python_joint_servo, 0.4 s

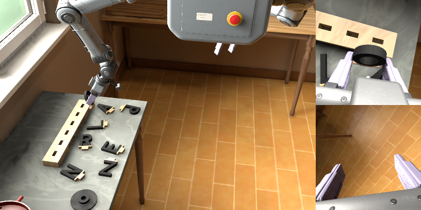R joints 52 13 -63 57 -71 -25 -109, 534 -38 1028, 0 27 -96, 71 -68 -19, 94. L joints 1 72 -68 93 -25 -52 -173, 167 579 906, 0 52 -85, 100 7 5, 57. Torso joints 698. Base. Camera -1203 -28 1961, 78 16 -60, 19 -98 -1
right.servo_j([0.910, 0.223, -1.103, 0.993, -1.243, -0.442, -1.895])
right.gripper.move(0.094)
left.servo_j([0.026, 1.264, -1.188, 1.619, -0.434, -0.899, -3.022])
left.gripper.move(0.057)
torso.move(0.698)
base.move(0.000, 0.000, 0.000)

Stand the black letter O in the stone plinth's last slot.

left.servo_j([0.251, 1.128, -1.418, 1.410, -0.493, -1.102, -3.030])
left.gripper.move(0.047)
